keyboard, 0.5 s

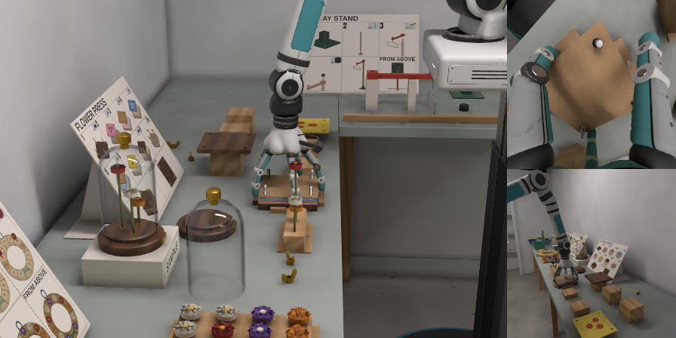R 68 690 1720, -1 100 0, -100 -1 10, 153, tips 0 -87 147, 100 -32 140, 49 68 147, -49 68 148, -89 -29 145. Base. Camera 730, -1 35 94, 100 1 0

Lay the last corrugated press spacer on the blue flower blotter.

> d8 r49 w21 z4 thumb 0 -2 0 index 4 -2 -4 middle 4 4 0 ring -3 3 0 little -9 -3 -5
